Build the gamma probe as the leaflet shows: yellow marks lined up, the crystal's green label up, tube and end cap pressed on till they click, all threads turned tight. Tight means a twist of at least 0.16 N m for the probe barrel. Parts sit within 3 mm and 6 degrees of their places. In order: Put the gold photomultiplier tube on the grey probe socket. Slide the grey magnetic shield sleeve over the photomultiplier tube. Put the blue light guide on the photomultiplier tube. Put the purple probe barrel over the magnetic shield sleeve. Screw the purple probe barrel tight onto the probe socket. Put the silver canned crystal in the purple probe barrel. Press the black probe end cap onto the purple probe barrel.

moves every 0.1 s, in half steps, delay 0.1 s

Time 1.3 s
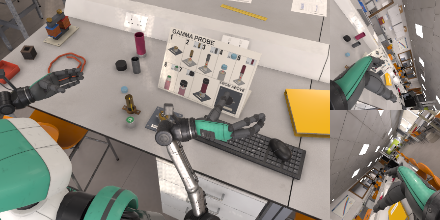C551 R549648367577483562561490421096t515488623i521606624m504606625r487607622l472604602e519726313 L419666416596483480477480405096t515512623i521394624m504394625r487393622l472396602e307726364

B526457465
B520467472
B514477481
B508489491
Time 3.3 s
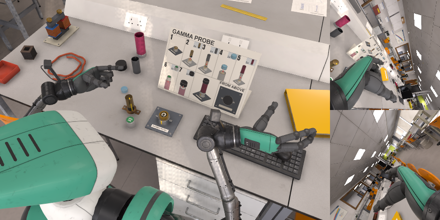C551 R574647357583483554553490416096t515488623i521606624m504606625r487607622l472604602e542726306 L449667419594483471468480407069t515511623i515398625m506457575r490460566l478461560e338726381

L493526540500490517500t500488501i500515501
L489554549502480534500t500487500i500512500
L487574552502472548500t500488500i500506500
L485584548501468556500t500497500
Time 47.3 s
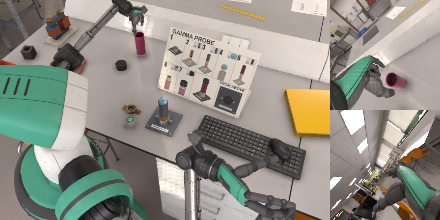C551 R557647314599483502501490401096t515488623i521606624m504606625r487607622l472604602e503726288 L459713553500600500464500407050t515498625i515409625m507457574r490460566l478461560e391692475

L501532498i500506500
L501536498t500496500
L498536499t500496500
L498530499t500498500i500504500l501500499
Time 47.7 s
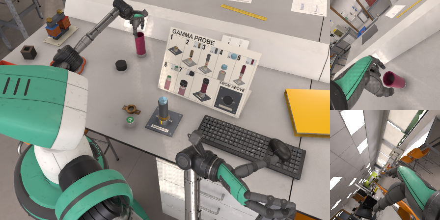C551 R557647314599483502501490401096t515488623i521606624m504606625r487607622l472604602e503726288 L459719553500600500464500407042t515493625i515416625m507457574r490460566l478461560e389695475

L500522500t500494500i500508500m500500498r500500498l501499498
L500518500t500501500i500499500m500500501r499500500l501500500
Lt499500500r500500501l500500501
Lt500501500r500500501l500500501
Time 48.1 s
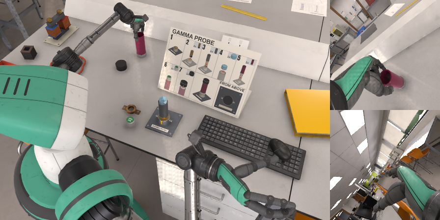C551 R557647314599483502501490401096t515488623i521606624m504606625r487607622l472604602e503726288 L459723553500600500464500407036t515489625i515421625m507457573r490460565l479461559e389696475

hold
hold
Lt500496500i500505500
Lt500495500
Li500505500
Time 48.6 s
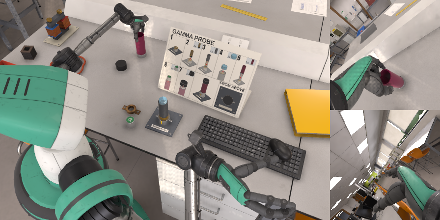C551 R557647314599483502501490401096t515488623i521606624m504606625r487607622l472604602e503726288 L459724553500600500464500407034t515487625i515420625m507457575r490460566l479461560e389696475

Lt500497500i500505500
Lt500497500i500505500
Lt500496500i500500501
Lt501490499i501510499m500500498r500500499l500500499
Lt502479496i503522495m500500497r500500497l500500497
Lt502470492i504532490m500500497l501500497
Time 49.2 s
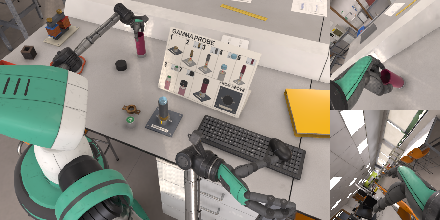C551 R557647314599483502501490401096t515488623i521606624m504606625r487607622l472604602e503726288 L459724553500600500464500407029t515484625i515423626m507457574r490460566l479461559e389696475

L500500500t502470492m500500497r500500497
Lt502468491i503532490m500500497r500500497l501499498
Lm500500497l501500498
Lm500500497r500500497l500500498
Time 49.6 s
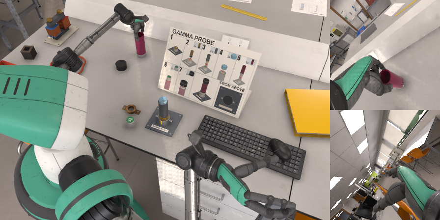C551 R557647314599483502501490401096t515488623i521606624m504606625r487607622l472604602e503726288 L459724553500600500464500407027t515483624i514425625m507457569r490460562l479460556e389696475

hold
Lm500500497r500499497l500500498
hold
Lm500500497r500499498l500499498
